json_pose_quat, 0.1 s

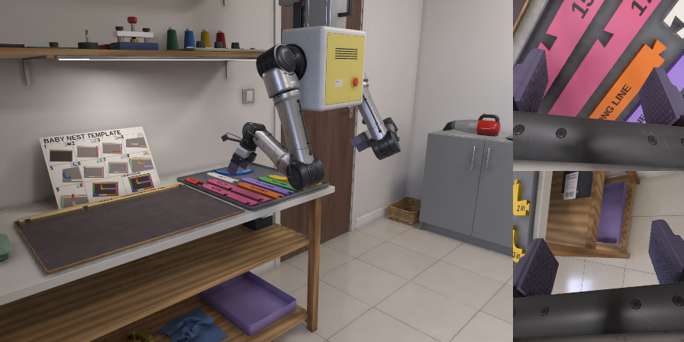R 107 -496 129, 74 38 -56, 14 -90 -42, 94. L 300 165 114, 43 15 -89, 32 -95 0, 94. Base. Camera -790 1261 513, 65 -72 -26, -75 -67 -1
{"right": {"position": [0.107, -0.496, 0.129], "rotation": [0.225, -0.881, 0.026, -0.414], "gripper": 0.094}, "left": {"position": [0.300, 0.165, 0.114], "rotation": [0.038, -0.960, -0.157, -0.230], "gripper": 0.094}, "base": [0.000, 0.000, 0.000]}

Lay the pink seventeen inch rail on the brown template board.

{"left": {"position": [0.301, 0.164, 0.106], "rotation": [0.035, -0.962, -0.144, -0.230], "gripper": 0.054}, "base": [0.000, 0.000, -0.001]}
